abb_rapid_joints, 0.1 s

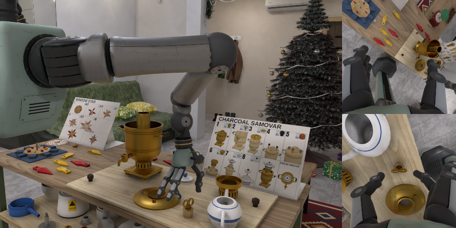R joints 102 54 -129 114 -71 -8 -13, 420 -363 103, -6 -18 -98, -94 34 0, 66, tips 0 -43 145, 23 99 132, 0 41 146, -23 102 129. L joints 35 128 12 137 -69 42 -87, 357 346 530, 43 -6 -90, 52 -80 30, 126, tips 0 76 145, 23 -74 147, 0 -74 147, -23 -74 147. Torso joints 789. Base. Camera -381 -818 536, 82 54 -19, 55 -83 1
T_ROB_R: MoveAbsJ [101.8,54.1,-129.1,113.6,-70.8,-7.9,-13.1], vmax, fine, tool0;
T_ROB_R: g_MoveTo 65.7;
T_ROB_R: Set_thumb [0.0,-42.8,145.1];
T_ROB_R: Set_index [23.0,99.1,132.3];
T_ROB_R: Set_middle [0.0,40.6,146.4];
T_ROB_R: Set_ring [-23.0,102.2,129.3];
T_ROB_L: MoveAbsJ [34.6,127.7,11.6,136.8,-68.9,41.9,-86.7], vmax, fine, tool0;
T_ROB_L: g_MoveTo 126.1;
T_ROB_L: Set_thumb [0.0,75.8,144.9];
T_ROB_L: Set_index [23.0,-74.1,146.5];
T_ROB_L: Set_middle [0.0,-74.1,146.5];
T_ROB_L: Set_ring [-23.0,-74.1,146.5];
Set_torso [788.8];
Set_base [0.0,0.0,0.0];

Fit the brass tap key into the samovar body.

T_ROB_R: MoveAbsJ [101.5,53.8,-129.0,113.2,-70.7,-7.8,-12.6], vmax, fine, tool0;
T_ROB_R: Set_thumb [0.0,-43.5,144.8];
T_ROB_R: Set_index [23.0,103.5,128.0];
T_ROB_R: Set_middle [0.0,40.5,146.4];
Set_base [-0.2,-0.2,0.0];
